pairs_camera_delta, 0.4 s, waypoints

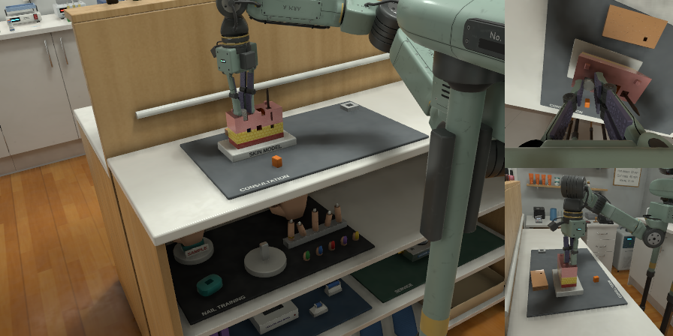R -25 -150 1162, 8 89 45, 73 -36 58, 18. Base. Camera 525, -8 -89 -45

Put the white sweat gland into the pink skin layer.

position x=+0 y=+0 z=+0 grip=+10 | base forward=+0 left=+0 turn_left=+0.0
